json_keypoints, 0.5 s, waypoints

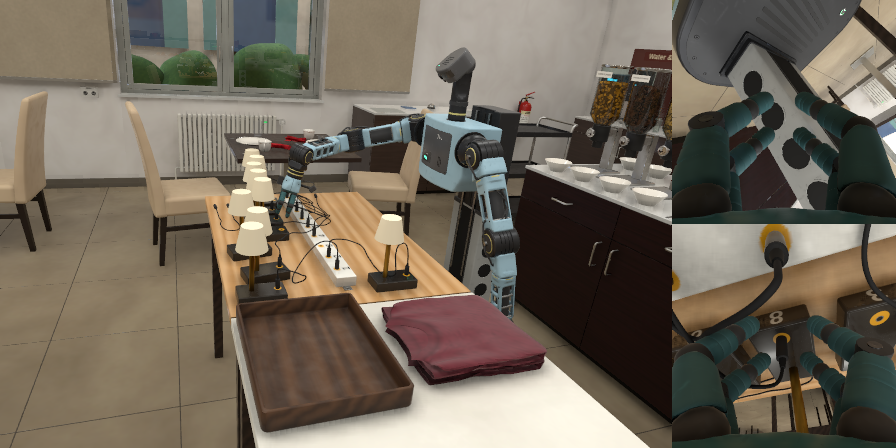R 643 -119 862, 28 2 -96, 21 98 8, 39, tips 19 -28 131, 19 27 131, -19 23 130, -19 -21 129. L -26 224 473, -10 -77 -63, 66 -53 53, 17, tips 19 17 131, 19 -17 131, -19 -16 131, -19 17 131. Base. Camera 966 1540 1465, -29 -89 -36, -96 28 7
{"right": {"points": [609.6, -121.2, 977.2, 636.9, -147.4, 859.5, 649.1, -89.8, 864.4], "thumb": [18.6, -28.2, 130.8], "index": [18.6, 27.1, 131.3], "middle": [-18.6, 22.9, 130.0], "ring": [-18.6, -20.6, 128.8]}, "left": {"points": [-14.0, 315.9, 548.6, -13.7, 214.0, 482.5, -38.4, 233.5, 462.7], "thumb": [18.6, 16.8, 131.2], "index": [18.6, -16.6, 131.1], "middle": [-18.6, -16.4, 131.0], "ring": [-18.6, 16.7, 131.1]}, "base": [0.0, 0.0, 0.000]}

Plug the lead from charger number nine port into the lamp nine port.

{"right": {"points": [590.1, -148.6, 1066.6, 605.6, -166.5, 946.5, 607.6, -119.1, 949.2], "thumb": [18.6, -21.8, 131.3], "index": [18.6, 21.1, 131.3], "middle": [-18.6, 22.2, 131.2], "ring": [-18.6, -23.1, 131.4]}, "left": {"points": [-13.9, 315.8, 548.7, -13.5, 213.9, 482.7, -38.5, 233.7, 462.7], "thumb": [18.6, 16.4, 130.7], "index": [18.6, -17.2, 130.6], "middle": [-18.6, -16.8, 131.1], "ring": [-18.6, 16.5, 131.1]}, "base": [0.2, 0.1, -0.001]}
